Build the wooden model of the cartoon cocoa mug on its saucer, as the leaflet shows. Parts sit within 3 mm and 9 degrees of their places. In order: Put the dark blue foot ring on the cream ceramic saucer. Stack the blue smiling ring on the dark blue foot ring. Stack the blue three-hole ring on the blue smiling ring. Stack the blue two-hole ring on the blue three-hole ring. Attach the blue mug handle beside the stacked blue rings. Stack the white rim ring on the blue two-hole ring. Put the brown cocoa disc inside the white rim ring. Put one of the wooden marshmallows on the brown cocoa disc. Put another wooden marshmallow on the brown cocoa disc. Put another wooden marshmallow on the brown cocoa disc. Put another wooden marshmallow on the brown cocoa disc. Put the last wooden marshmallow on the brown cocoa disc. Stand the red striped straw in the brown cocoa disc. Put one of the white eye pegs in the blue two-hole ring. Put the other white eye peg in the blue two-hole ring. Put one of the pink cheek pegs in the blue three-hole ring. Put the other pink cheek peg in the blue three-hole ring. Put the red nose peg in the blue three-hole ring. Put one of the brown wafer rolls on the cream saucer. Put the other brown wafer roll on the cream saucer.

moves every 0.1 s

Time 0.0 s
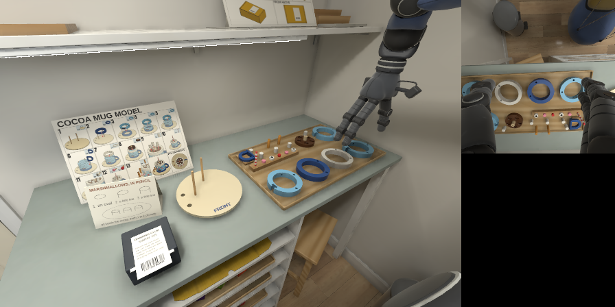C534 R606574392500600499410499457152t500408677i515590678m485590678e652465293 E476533

R499498498
R499501498
R499508499e502512502
R500517499e502521502
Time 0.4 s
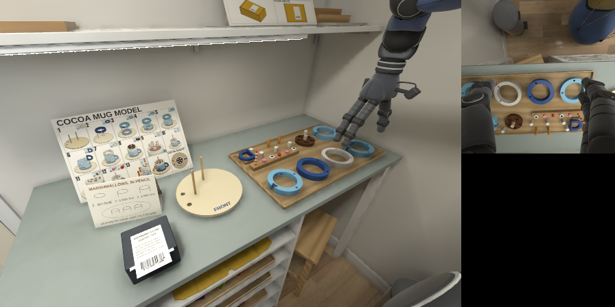C534 R606575393500600499410499457152t500408677i515590678m485590678e653464294 E476533

R500523499e502525502
R499522498e502524502
R499520498e502523502
R499513498e500520500
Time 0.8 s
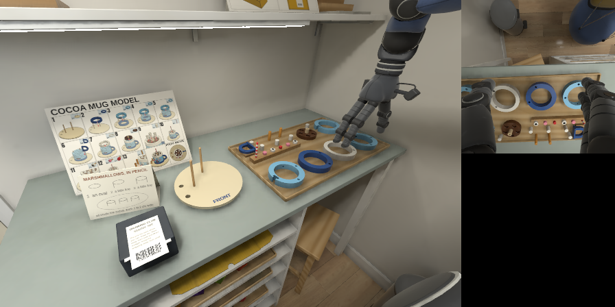C534 R606576392500600499410499457152t500408677i515590678m485590678e653466294 E476533

R499505498e500512500
hold
hold
hold
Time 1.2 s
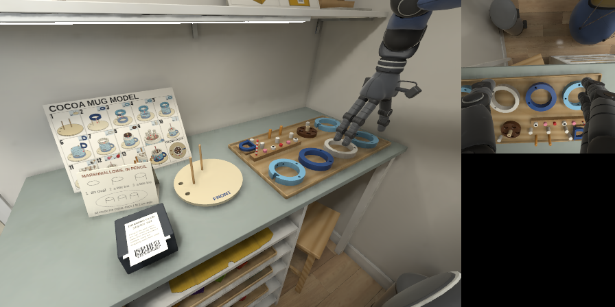C534 R606575392500600499410499457152t500408677i515590678m485590678e652465293 E476533

R500499499
B500500501
B498503511
B495509527
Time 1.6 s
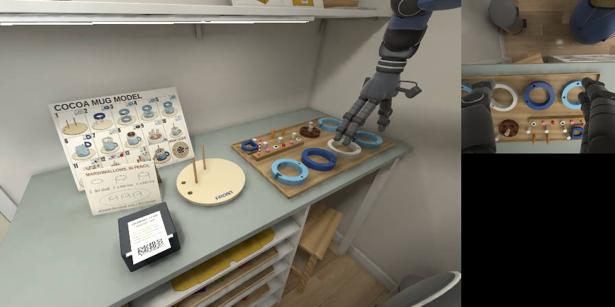C534 R606575392499600499410499457152t500408677i515590678m485590678e653466292 E476533

B492513543
B490516554
B490517556
B491516551
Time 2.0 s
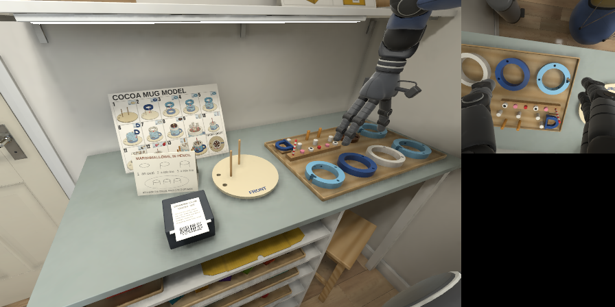C534 R606574392500600499410499457152t500408677i515590678m485590678e655465291 E476533

B493511538
B496506520
hold
hold
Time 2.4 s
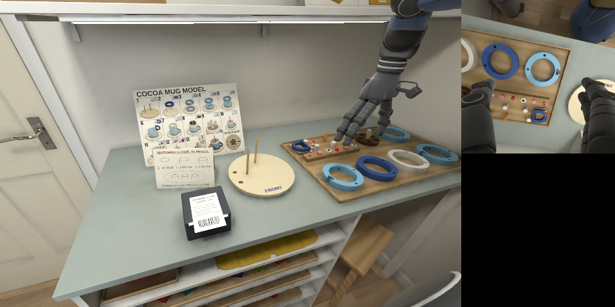C534 R606575392500600499410499457152t500408677i515590678m485590678e653465294 E476533

hold
hold
hold
hold
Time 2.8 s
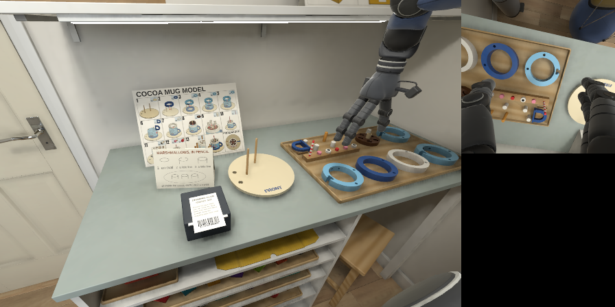C534 R606575392500600499410499457152t500408677i515590678m485590678e652465293 E476533

hold
hold
hold
R504498500501505499500t500502500i500498500m500498500
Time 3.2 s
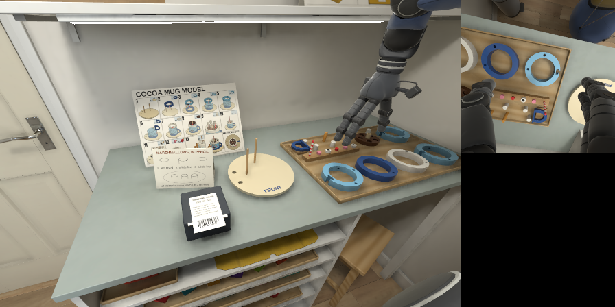C534 R606575392500600499410499457152t500408677i515590678m485590678e652465293 E476533

R510499501503512497500t500505500i500495500m500495500
R519500503505520496500
R525502506507526495500t500502500i500501500m500501500
R530507507510531495500t500507503i500495502m500495502
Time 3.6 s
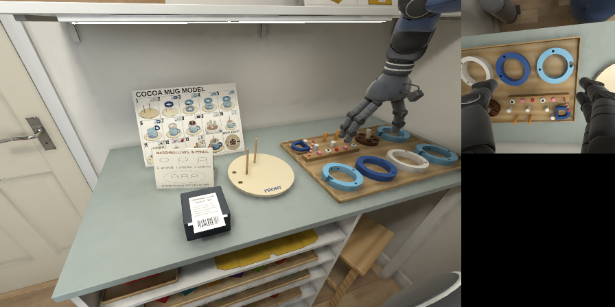C534 R614575395505600505402506484150t500413677i515586678m485586678e655468291 E476533

R531511508511534495500t500501500i500498500m500498500
R532516508512534495500t500509503i500492502m500492502
R531521508513533496500t500519503i500485503m500485503e506507497
R531529508515533497500t500498499i500502499m500502499e503502497
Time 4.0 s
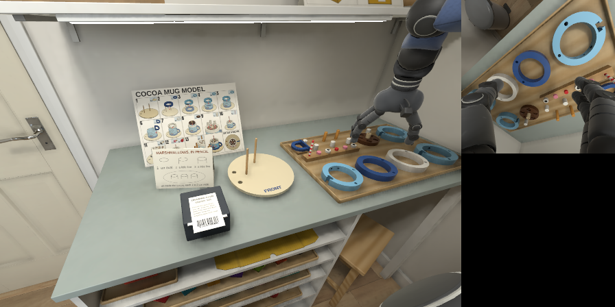C534 R630585400518597518409509541126t500427681i515575681m485575681e660473289 E476533

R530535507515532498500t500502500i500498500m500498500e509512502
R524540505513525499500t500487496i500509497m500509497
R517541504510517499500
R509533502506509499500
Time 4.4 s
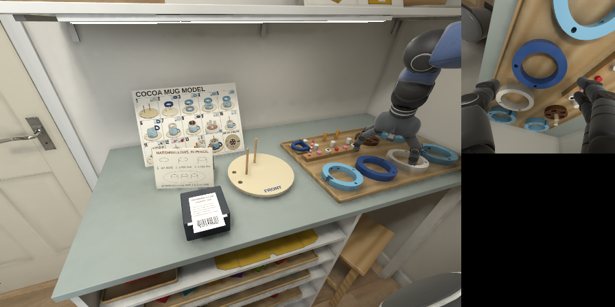C534 R639602403526593525429501570144t500416677i515582679m485582679e664480292 E476533

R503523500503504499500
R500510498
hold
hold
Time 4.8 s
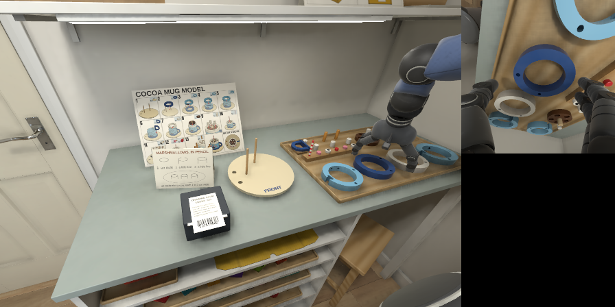C534 R640606403527593526430500571147t500414676i515584678m485584678e666483294 E476533

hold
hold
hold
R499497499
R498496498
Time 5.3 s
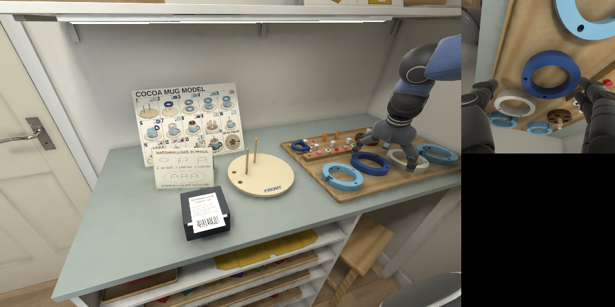C534 R640606403527593526430500571147t500414676i515584678m485584678e666483294 E476533

hold
hold
hold
R496499508
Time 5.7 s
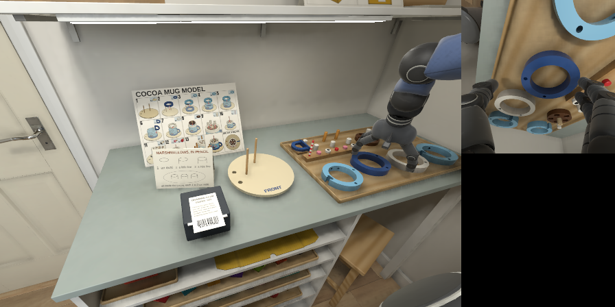C534 R640606403527593526430500571147t500414676i515584678m485584678e666483294 E476533

R492500515500501501500
R493508513
R496515506
R499516502
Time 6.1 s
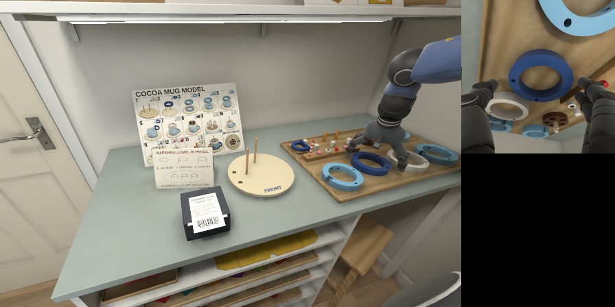C534 R637611408526593526431500572147t500414676i515584678m485584678e666486301 E476533

R500511499
R499505498
hold
hold
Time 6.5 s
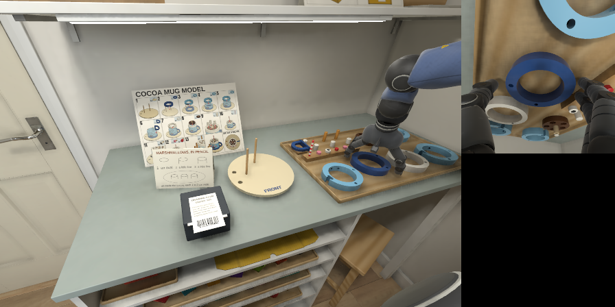C534 R637613408526593526430500572147t500414676i515584678m485584678e667488302 E476533

hold
Rt500506500i500496500m500496500
Rt500514500i500489500m500489500
Ri500489500m500489500
Rt500508500i500489500m500489500
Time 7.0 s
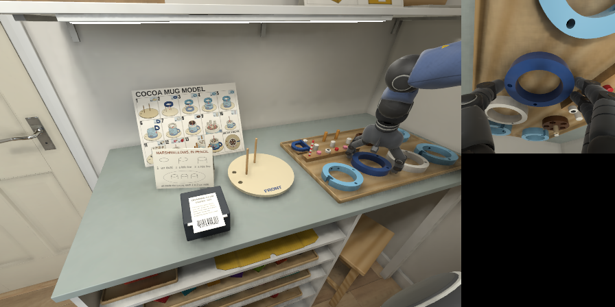C534 R637613408526593526430500572126t500426677i515575678m485575678e667488302 E476533

Rt500501501i500501500m500501500
Rt500504503i500493502m500494502
Rt500518503i500484502m500485502
Rt500529502i500475502m500476502
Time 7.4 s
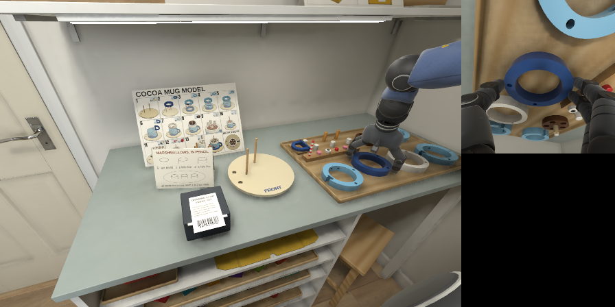C534 R637613408526593526431499572121t500427678i515572679m485569679e667488302 E476533

R500498499
R500491499t500532499i500471500m500480500e497495500
R500482499t500532499i500470500e495491497
R499477499m500480499
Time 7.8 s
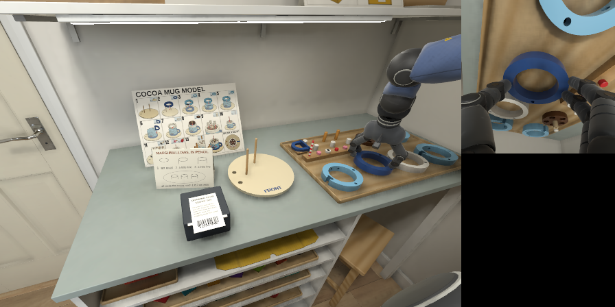C534 R637609408527593526430500572101t500438679i515564679m485558680e666485301 E476533

R499479498t500525498i500476499m500483499
R500484498t500524498i500477499m500484499
Rt500519498i500481499m500488499
Rt500513499i500486500m500493499
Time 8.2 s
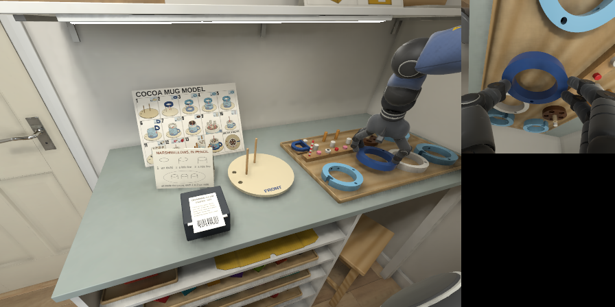C534 R637604408526593526430500572100t500437678i515563679m485556679e665483298 E476533

Rt500506500i500492500m500498500
R499498499t500503501i500494500m500501500
Rt500497501i500501501m500507501
Rt500486500i500515500m500519500
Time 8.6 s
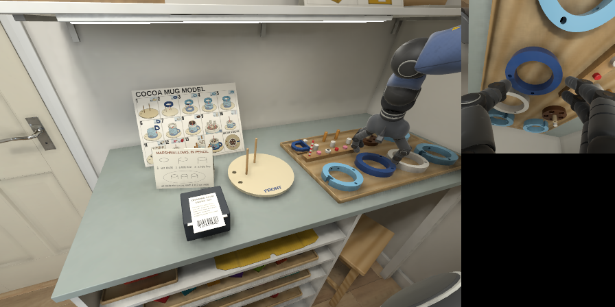C534 R637604408526593526430500572102t500436679i515561679m485560680e665483298 E476533

Rt500477498i500524499m500523499
Rt500483498i500520498m500521498
Rt500488499i500511499
Rt500494499
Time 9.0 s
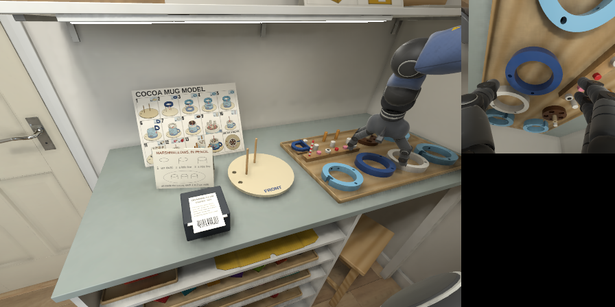C534 R637604408526593526430500572146t500415677i515584678m485583678e665483298 E476533

hold
Rt500500499
Rt500501500
hold
hold
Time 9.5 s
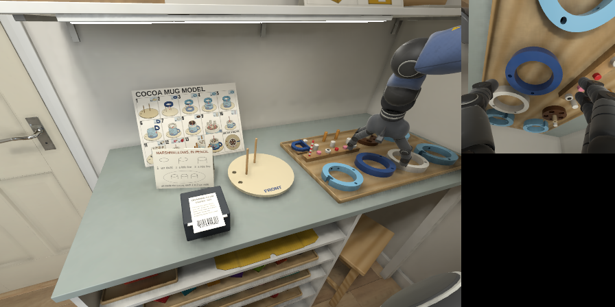C534 R637604408526593526430500572147t500414677i515584678m485584678e665483298 E476533

R500494499497495498500
R500491499493488496500
R500491499488480494500
R501493498484473493500
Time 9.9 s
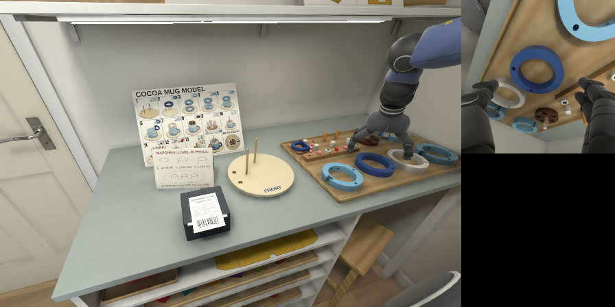C534 R637602408528594520416513553147t500414677i515584678m485584678e661479301 E476533

R502494498481469493500e480484519
R502495498480467494500e477483522
R502497499480466495500e477485523
R502498498480467497500
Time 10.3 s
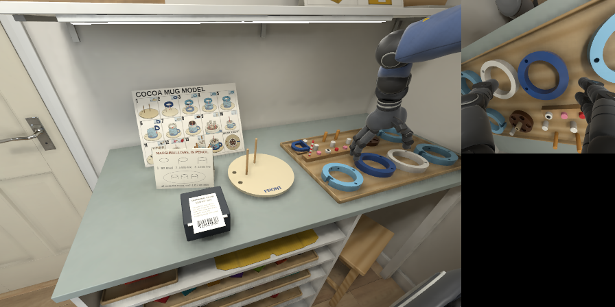C534 R639601408529595506404529500147t500414677i515584678m485584678e651472309 E476533

R501499498479466498500
R501500499479466499500
R502502499479466501500e472491528
R502502498480467502500
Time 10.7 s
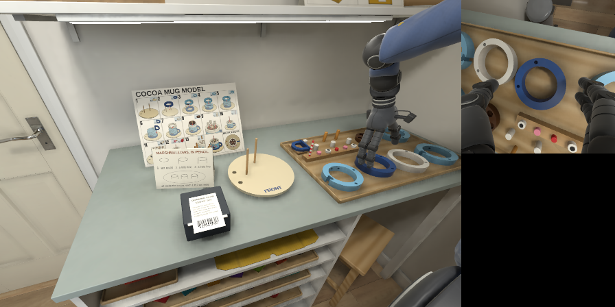C534 R640602407530595491419521445147t500414677i515584678m485584678e639466319 E476533

R502503498481469503500
R501505498483472504500
R501506499487479503500e492508521
R501507498492486502500e506516515
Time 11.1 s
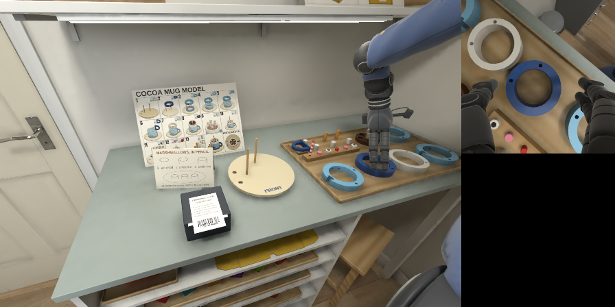C534 R641605407531593481445501416147t500414677i515584678m485584678e631465328 E476533

R501505498496493501500e508514509
hold
hold
hold
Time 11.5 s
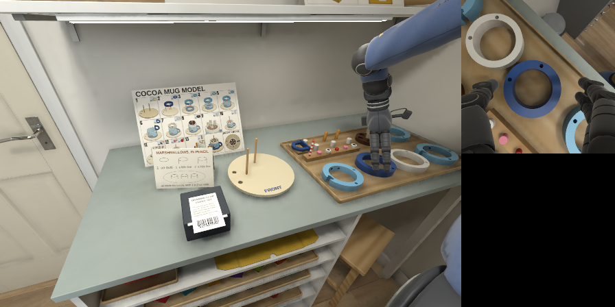C534 R641605407532593480449499414147t500414677i515584678m485584678e632467329 E476533

hold
hold
R502498506
R503499512
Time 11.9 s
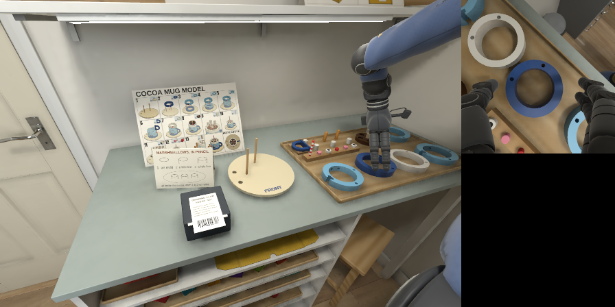C534 R641605408531593480449499414147t500414677i515584678m485584678e632467330 E476533

R502508510500501500500
R501516503
R501515499
R500510498
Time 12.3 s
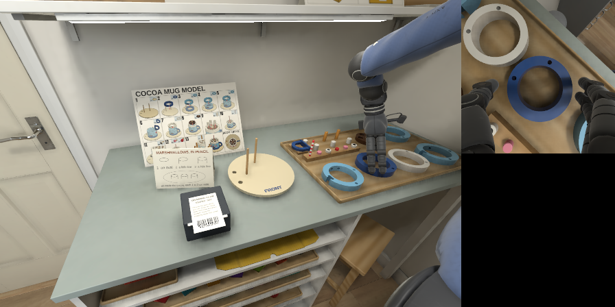C534 R642611410531593480448499415147t500414677i515584678m485584678e632471334 E476533

R499504499
R499500499
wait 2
Rt500504500i500496500m500496500
Rt500512500i500488500m500488500
